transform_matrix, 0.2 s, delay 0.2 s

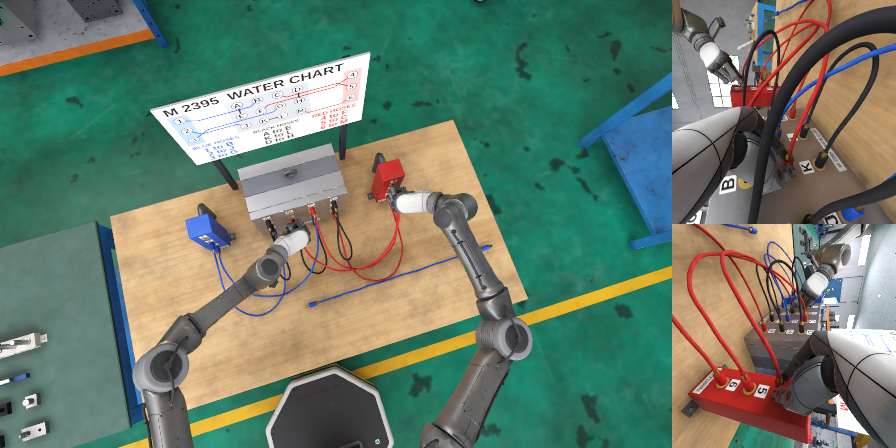R 783 -467 181, 75 0 -67, 0 100 0, 0, tips 17 42 133, 17 67 136, 7 48 67, -11 47 60. L 787 -130 120, 75 -1 -66, 1 100 0, 1, tips 17 -40 133, 17 -65 136, 7 -49 67, -11 -47 60. Base. Camera 459 -161 1350, 23 -8 -97, -30 -95 1
right matrix: -0.666 0.000 0.746 0.783 -0.001 1.000 -0.001 -0.467 -0.746 -0.001 -0.666 0.181; gripper: 0.000; thumb: 0.017 0.042 0.133; index: 0.017 0.067 0.136; middle: 0.007 0.048 0.067; ring: -0.011 0.047 0.060
left matrix: -0.662 0.006 0.749 0.787 0.002 1.000 -0.005 -0.130 -0.749 -0.002 -0.662 0.120; gripper: 0.001; thumb: 0.017 -0.040 0.133; index: 0.017 -0.065 0.136; middle: 0.007 -0.049 0.067; ring: -0.011 -0.047 0.060
base: 0.000 0.000 0.000

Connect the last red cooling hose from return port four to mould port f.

right matrix: -0.664 0.002 0.748 0.794 0.000 1.000 -0.002 -0.468 -0.748 -0.001 -0.664 0.180; thumb: 0.024 0.077 0.114; index: 0.029 0.017 0.105; middle: 0.007 0.049 0.067
left matrix: -0.660 0.001 0.751 0.797 -0.001 1.000 -0.002 -0.127 -0.751 -0.002 -0.660 0.121; gripper: 0.000; thumb: 0.023 -0.077 0.114; index: 0.027 -0.019 0.107; middle: 0.007 -0.049 0.066
